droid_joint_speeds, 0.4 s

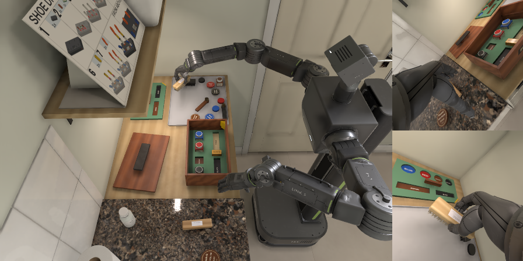R joints 96 40 -96 58 63 -71 61, 697 -371 148, 0 0 -100, 79 -61 0, 29, tips 13 19 104, 20 60 105, 5 61 105, -8 33 50, -18 33 46. L joints -15 117 18 124 91 -44 36, 468 284 191, 0 0 -100, -97 25 0, 81, tips 13 10 103, 18 -89 104, 3 -90 105, -11 -90 102, -24 -88 86. Torso joints 733. Base. Camera 576 732 1088, 3 -63 -78, -100 -1 -3

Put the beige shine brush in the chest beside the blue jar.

[0.30, 0.15, -0.32, 0.87, 0.18, -0.07, 0.31, 0.83, 0.000, 0.000, 0.000, 0.000, 0.000, 0.000, 0.000, 0.000, 0.000, 0.000, 0.002, -0.007, -0.001, 0.003, -0.003, 0.01, 0.00, 0.00, 0.00, 0.00, 0.00, 0.00, 0.00, 0.000, 0.000, 0.000, 0.000, 0.000, 0.000, 0.000, 0.000, 0.000, 0.000, 0.000, 0.000, 0.000, 0.000, 0.000, -0.001, 0.000, 0.000, 0.000]
